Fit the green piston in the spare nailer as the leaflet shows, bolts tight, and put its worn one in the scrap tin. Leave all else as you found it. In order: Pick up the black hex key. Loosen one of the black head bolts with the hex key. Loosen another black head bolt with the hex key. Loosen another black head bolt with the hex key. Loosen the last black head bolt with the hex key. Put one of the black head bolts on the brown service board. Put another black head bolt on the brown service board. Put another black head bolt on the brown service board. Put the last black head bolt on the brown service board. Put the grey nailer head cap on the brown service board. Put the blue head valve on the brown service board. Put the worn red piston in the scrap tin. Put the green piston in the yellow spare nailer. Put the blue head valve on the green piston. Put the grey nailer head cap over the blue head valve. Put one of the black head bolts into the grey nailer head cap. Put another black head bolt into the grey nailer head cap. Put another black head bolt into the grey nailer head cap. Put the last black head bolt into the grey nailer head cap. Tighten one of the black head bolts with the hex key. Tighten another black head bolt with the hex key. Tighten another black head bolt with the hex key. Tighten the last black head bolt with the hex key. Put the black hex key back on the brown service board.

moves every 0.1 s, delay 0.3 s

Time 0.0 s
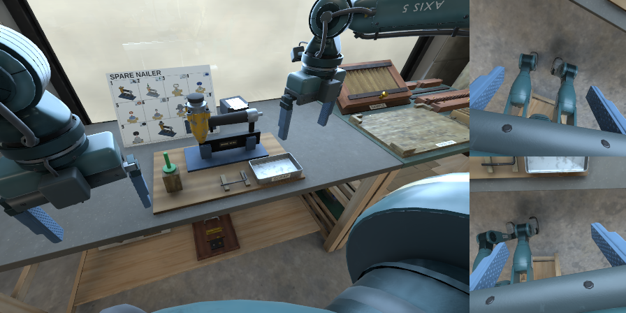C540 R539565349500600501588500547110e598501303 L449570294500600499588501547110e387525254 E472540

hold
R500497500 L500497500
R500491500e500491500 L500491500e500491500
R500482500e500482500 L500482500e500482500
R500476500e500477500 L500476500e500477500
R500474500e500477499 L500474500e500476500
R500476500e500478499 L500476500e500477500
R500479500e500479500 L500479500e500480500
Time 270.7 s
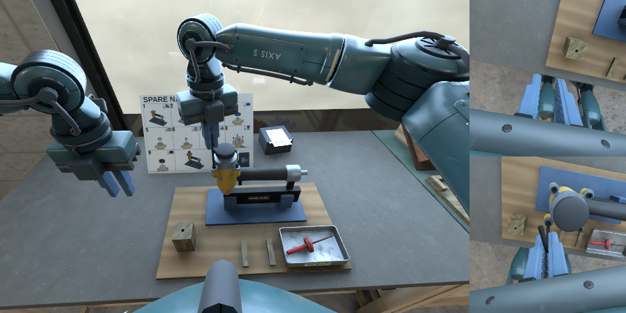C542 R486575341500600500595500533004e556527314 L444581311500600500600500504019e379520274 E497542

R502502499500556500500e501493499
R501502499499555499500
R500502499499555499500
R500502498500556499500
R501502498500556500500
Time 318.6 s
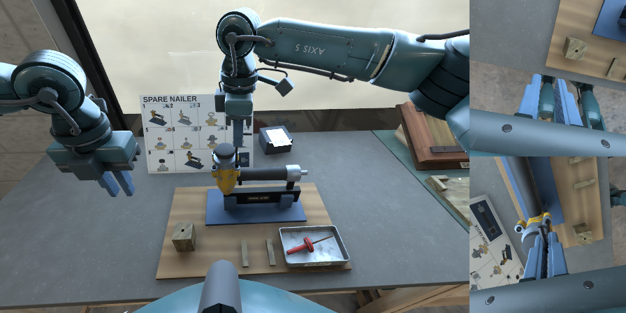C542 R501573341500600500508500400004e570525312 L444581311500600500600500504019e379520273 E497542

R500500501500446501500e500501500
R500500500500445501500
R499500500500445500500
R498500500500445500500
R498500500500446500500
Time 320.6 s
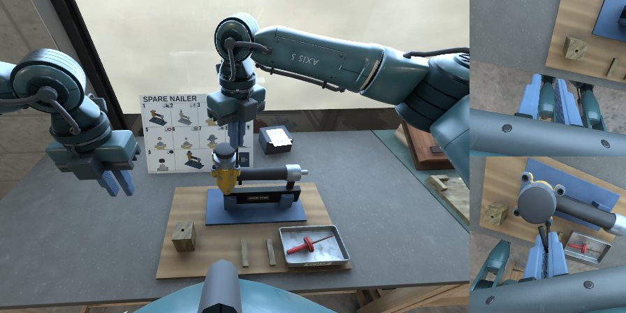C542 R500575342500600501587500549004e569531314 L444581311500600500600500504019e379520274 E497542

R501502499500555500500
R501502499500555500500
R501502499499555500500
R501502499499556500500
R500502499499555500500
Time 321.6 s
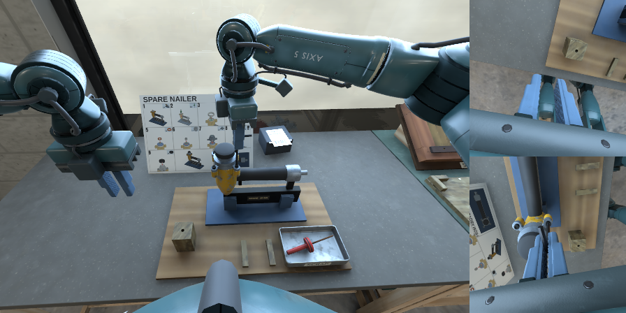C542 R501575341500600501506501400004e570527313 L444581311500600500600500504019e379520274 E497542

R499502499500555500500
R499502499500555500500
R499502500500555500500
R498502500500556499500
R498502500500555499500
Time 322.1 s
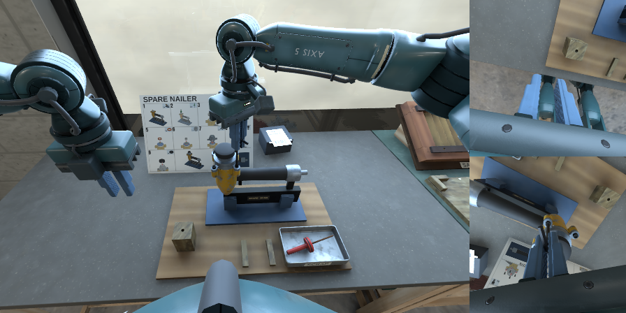C542 R501575341500600500413500451004e570524312 L444581311500600500600500504019e379520274 E497542

R499502500500555500500e499492498
R499502501500555500500
R500502501500555500500
R499502501500555499500
R500502502499555499500
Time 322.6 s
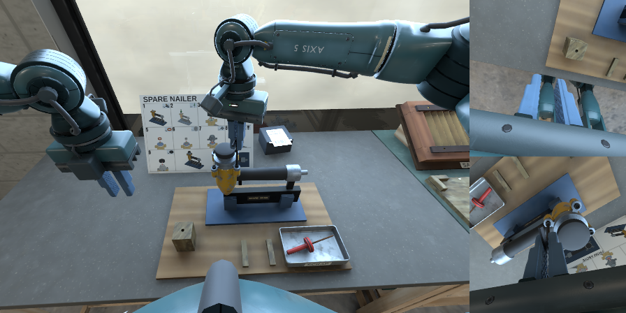C542 R500575341500600500408500539004e570521312 L444581311500600500600500504019e379520274 E497542

R500501502499552499500
R501497500500533500500
R501494499501509500500
R501494500500480500500
R500497499500457500500
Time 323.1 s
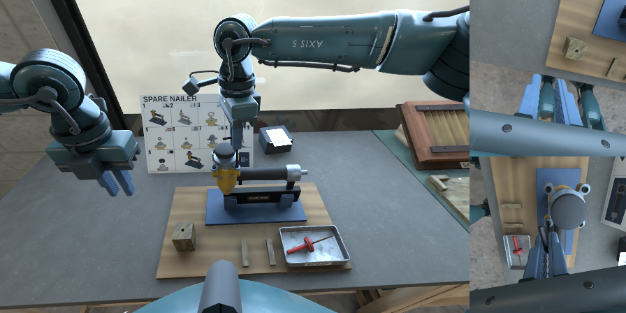C542 R500575341500600500482500598004e569517310 L444581311500600500600500504019e379520273 E497542

R500500499500447500500
R501500500500446500500
R500500500500446500500
R501500499501446501500e502503501
R501500500500446501500
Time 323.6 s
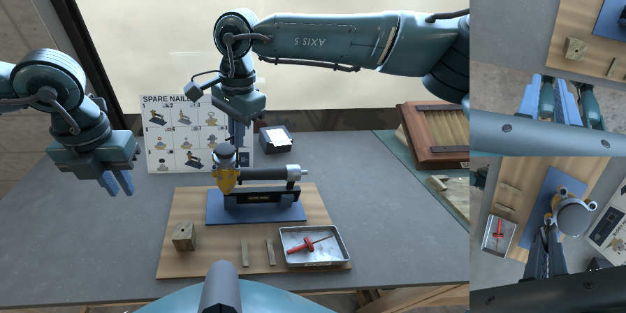C542 R500573341500600500429500570004e569518311 L444581311500600500600500504019e379520273 E497542

R502500501500446501500
R500500501500446500500
R501500500500446500500
R501500500500445501500
R501500501500445501500
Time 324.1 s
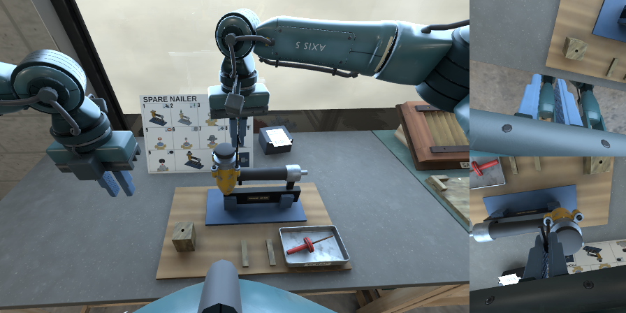C542 R501573341500600500406500467004e570523312 L444581311500600500600500504019e379520273 E497542

R500500501500446500500
R500500501500446500500
R500500501500445501500
R500500501500445501500e501502500
R500500501500446501500
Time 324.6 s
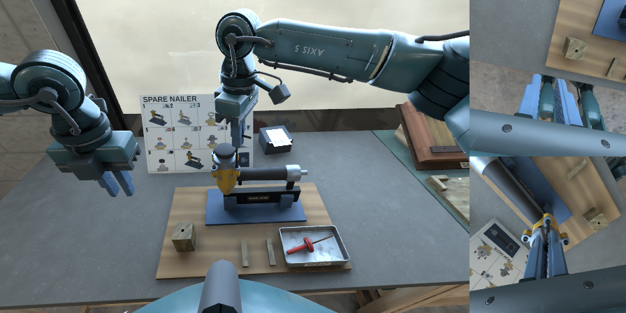C542 R501573341500600500478500402004e570526313 L444581311500600500600500504019e379520273 E497542

R499499500501446500500
R499500500501445500500
R499500501500445500500
R499500501499445500500
R499500500500445500500
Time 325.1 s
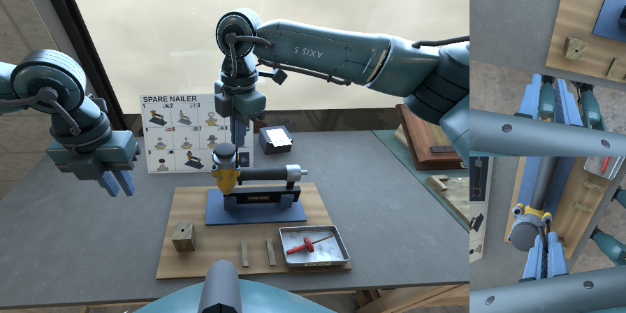C542 R501573342500600501572500430004e570528313 L444581311500600500600500504019e379520273 E497542

R499500501500446501500
R500500500500446501500
R499500499500446500500
R499501500500449500500e499499500
R499502500500468500500
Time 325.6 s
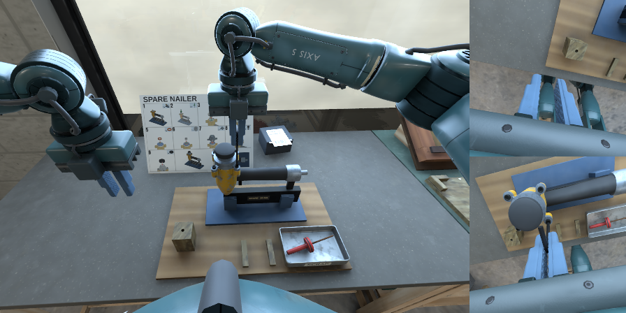C542 R500573342500600500597500524004e569530314 L444581311500600500600500504019e379520273 E497542

R500503500500488500500
R500505500
R500506500
hold
hold
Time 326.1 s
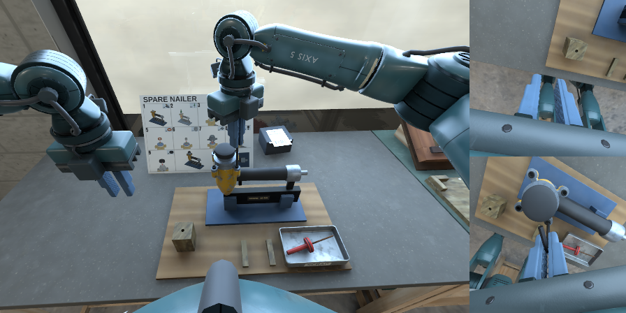C542 R500574342500600500574500567004e569531314 L444581311500600500600500504019e379520274 E497542

R501502500500523500500
R502502500500545500500
R501502500500554499500
R501502500499555499500
R501502500499555499500
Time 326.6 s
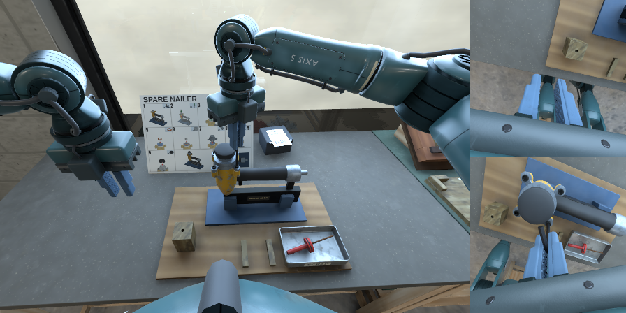C542 R500575342500600500587500549004e569531314 L444581311500600500600500504019e379520274 E497542

R502502500499555500500
R501502499500556500500
R501502498500556500500
R501502499499555500500
R500502499499556500500
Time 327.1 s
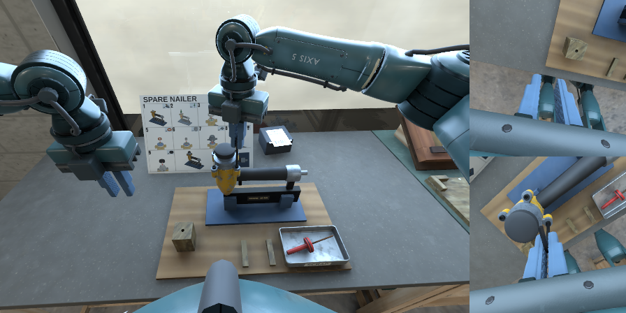C542 R501575342500600500583500444004e570530313 L444581311500600500600500504019e379520274 E497542

R499502499499556499500
R499502498500555499500
R499502499500555500500
R500502499500556501500e501494499
R500502499500556501500
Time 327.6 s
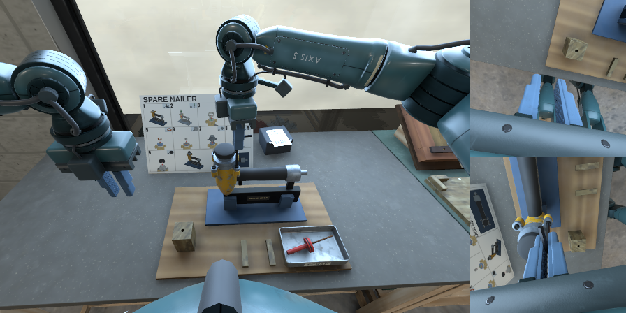C542 R501575341501600500496500400004e570528313 L444581311500600500600500504019e379520274 E497542

R499502499500555500500
R498502499500555499500
R498502500500555499500
R499502500500555500500
R499502500500555500500
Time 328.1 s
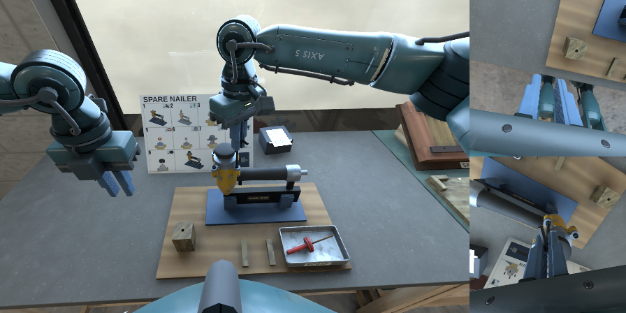C542 R501575341500600500413501451004e570525313 L444581311500600500600500504019e379520274 E497542

R499502501500556500500
R499502501500556500500
R500502501500555500500e499491498
R499502501500555499500
R499502501500555499500
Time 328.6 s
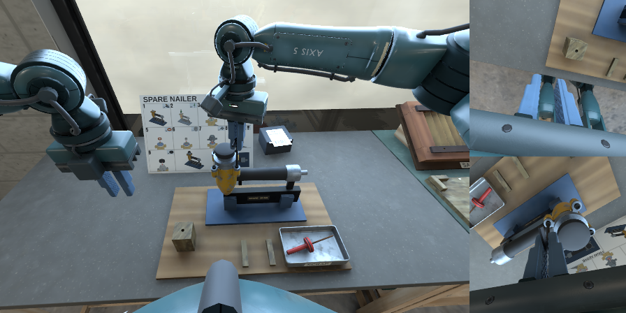C542 R500575341500600500413500549004e570523312 L444581311500600500600500504019e379520274 E497542

R500501502499552499500
R501497501499533500500
R501494500500509500500
R501494499501480500500
R500497499500458500500
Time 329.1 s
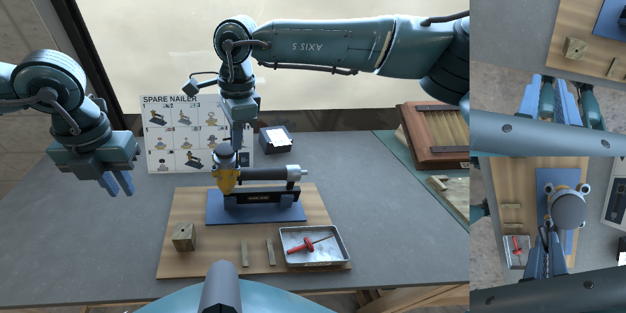C542 R500575341500600499482500598004e569519311 L444581311500600500600500504019e379520273 E497542

R500499499500448500500
R500500500500445500500
R500500500500445500500
R501500500500445501500
R501500499501446501500
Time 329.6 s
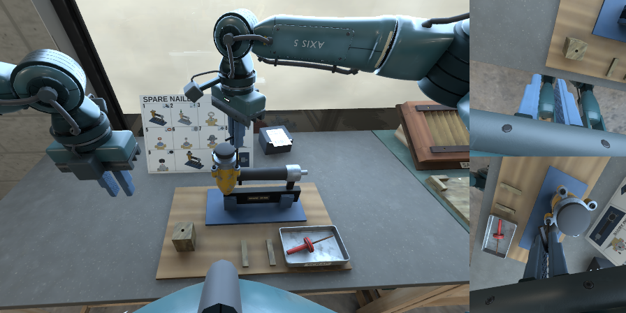C542 R500573341500600500422500563004e569521312 L444581311500600500600500504019e379520273 E497542

R501500500500446501500
R501500501500446500500
R501500501500445500500
R501500500500445501500e502502500
R501500501500445501500
